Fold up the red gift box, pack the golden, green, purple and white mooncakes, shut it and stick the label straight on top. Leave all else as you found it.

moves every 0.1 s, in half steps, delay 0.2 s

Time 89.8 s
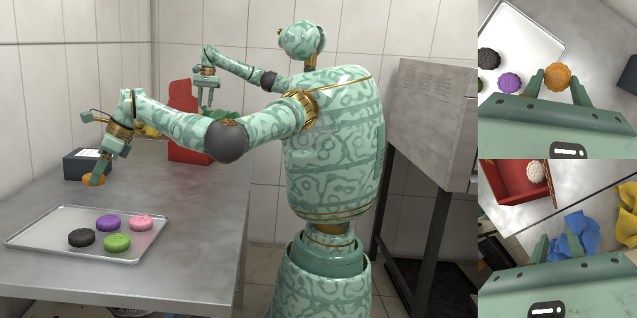C517 R463571668494598480405500530035e534542686 L411588484454588488477501597051e495550448

L550490605502520499500
L551492606501520497500
L551490606501520497500
L550490605500520500500
L551490606500522500500
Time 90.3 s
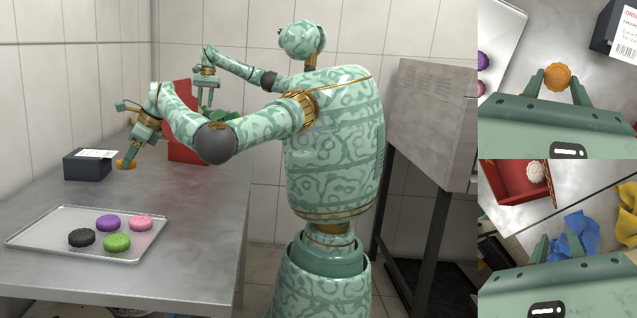C517 R463571668494598480405500530035e534542686 L424586512453588497495501600051e489553452

L551490606502520499500
L551490606502520499500
L551490602500520500500
L552490604500520500500
L550492605502518499500
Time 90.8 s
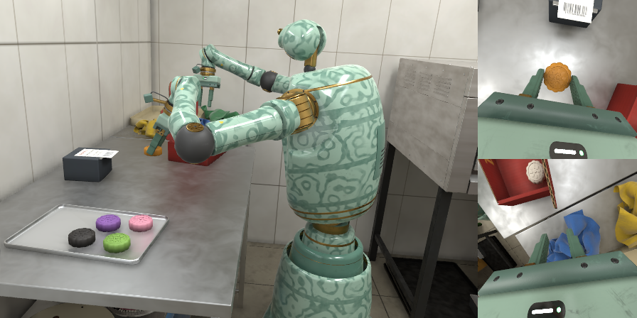C517 R463571668494598480405500530035e534542686 L437583539453588506513501599051e477557466

L545494607502516499500
L540494608500514500500
L536496608500512500500
L530498609502508499500e472492607
L524500611502504499500e480498612
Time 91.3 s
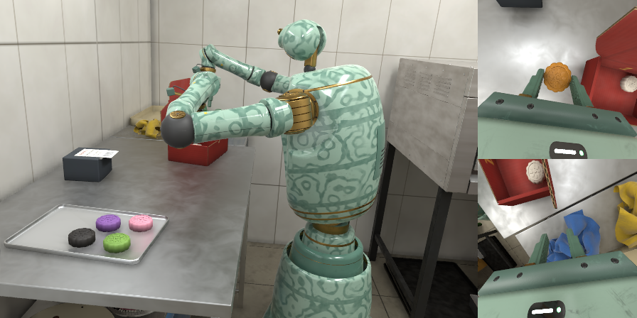C517 R463571669494598480405500530035e534542686 L449582567455588512527501596051e464555489

L519504610e490500611
L517512611e501508610
L513524602e509524599
L500556577
L487584548
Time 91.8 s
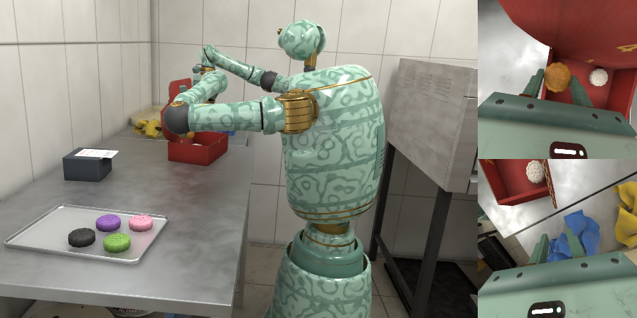C517 R463571669494598480405500530035e534542686 L455584596455589513530501595051e460553518

L481590524
L484578508
L491558500
L496540497501502502515
L499518498
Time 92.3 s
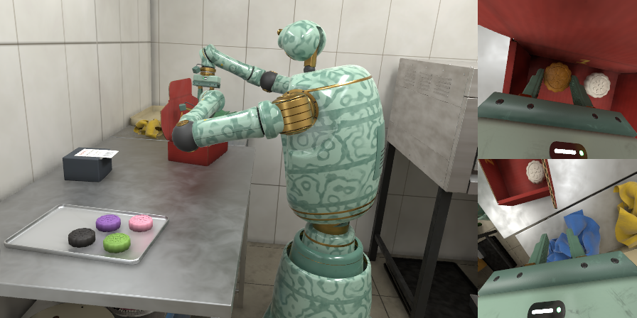C517 R463571669494598480405500530035e534542686 L452603606456589513530501596051e464569528

L501506497500500500500
hold
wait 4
L501500497
hold
hold
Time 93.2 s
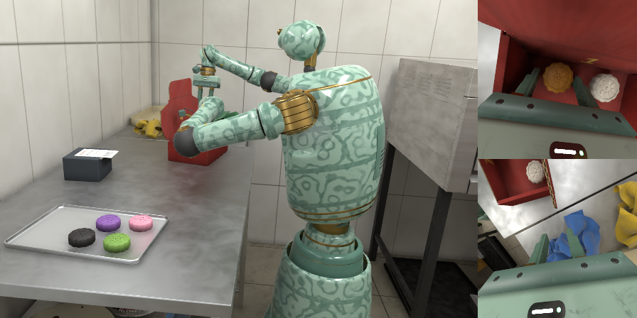C517 R463571669494598480405500530035e534542686 L451607605455588514530500595066e465573527

hold
L504476498
L507450496
L510418493500500500503e484446504
L511402483499500498500e480430497
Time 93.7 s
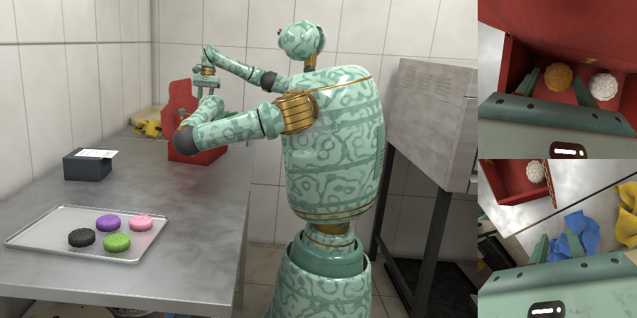C517 R463571669494598480405500530035e534542686 L452604605455588514530500595066e465572527

L507410453499500494500e481428467
L499432421497500490500e483440432
L493460395495498487500e488462404
L492480385494498485500e496480394
L488490382495500487500e507492388
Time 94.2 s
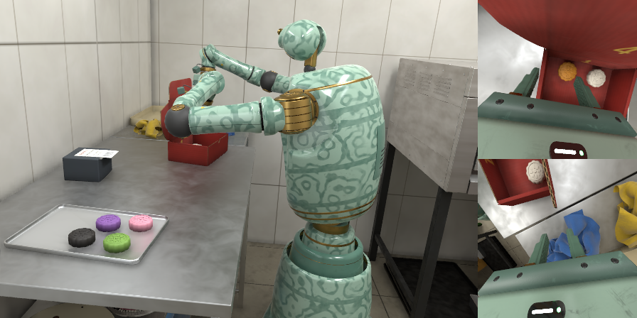C517 R463571669494598480405500530035e534542686 L453584593459590513531500595069e460556521

L487494380495500487503e517498385
L485498381496500488500e525502388
L484500382496500493500e535506389
L480506384497498495500e545510391
L478506385e554510395
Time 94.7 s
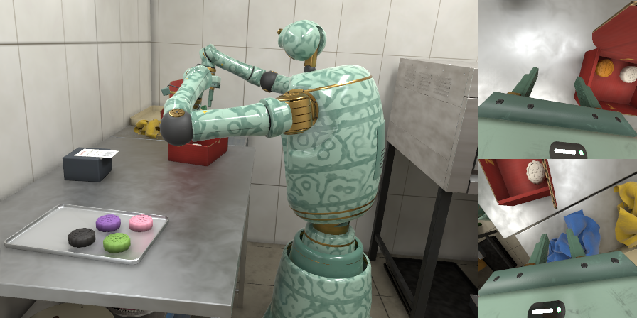C517 R463571668494598480405500530035e534542686 L449582563469595510531500595072e463554492

L477508383e562508398
L477510383e569502403
L477510388
L476508386
L476508386
